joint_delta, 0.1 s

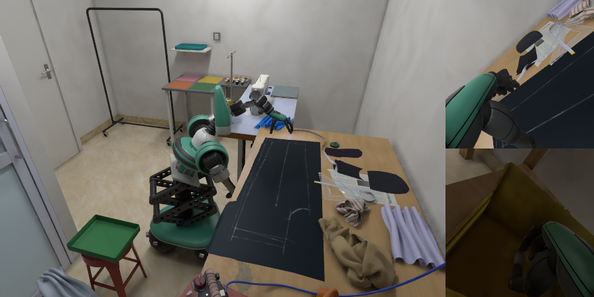R joints 55 16 2 43 13 -32 3, 685 -400 298, 1 0 -100, 96 -28 0, 13, tips 17 27 106, 17 66 108, 6 44 67, -10 41 60, -22 40 54. L joints 143 3 -68 78 74 -85 47, 583 -160 980, 15 -9 -98, -85 50 -17, 96, tips 15 12 123, 21 -106 124, 4 -106 125, -13 -107 122, -28 -104 102. Torso joints 10. Base. Camera -69 -1518 1731, 18 84 -51, 98 -22 -1

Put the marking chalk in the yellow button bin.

R500500500500500500500499t499500500i500499500m500500499r500500500l500500500 B500500500
